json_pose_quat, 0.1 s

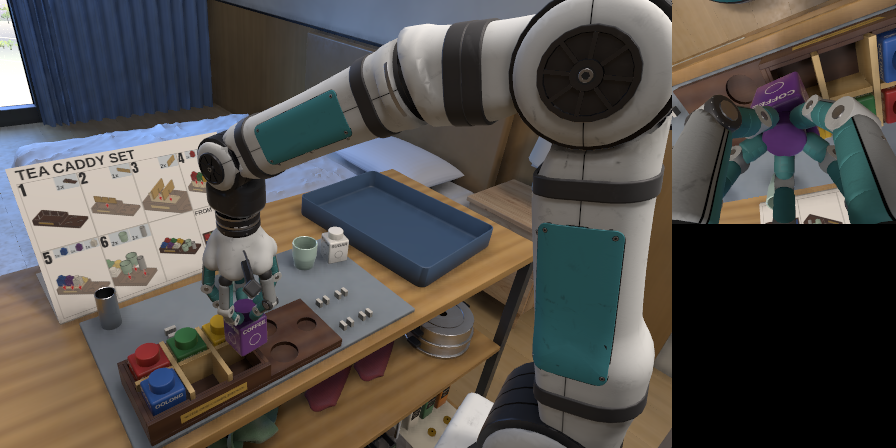R 500 -2 167, 1 -5 -100, 100 3 0, 28, tips 0 -21 146, 20 -7 146, 13 18 147, -13 18 146, -20 -6 145. Camera 89 378 651, 48 -72 -51, -80 -59 8
{"arm": {"position": [0.500, -0.002, 0.167], "rotation": [0.020, 0.698, 0.716, -0.016], "gripper": 0.028, "thumb": [0.000, -0.021, 0.146], "index": [0.020, -0.007, 0.146], "middle": [0.013, 0.018, 0.147], "ring": [-0.013, 0.018, 0.146], "little": [-0.020, -0.006, 0.145]}}

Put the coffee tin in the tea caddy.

{"arm": {"position": [0.513, 0.045, 0.167], "rotation": [0.019, 0.719, 0.694, -0.013], "gripper": 0.013, "thumb": [0.000, 0.010, 0.125], "index": [-0.018, 0.005, 0.115], "middle": [-0.012, -0.017, 0.112], "ring": [0.011, -0.016, 0.113], "little": [0.017, 0.006, 0.114]}}
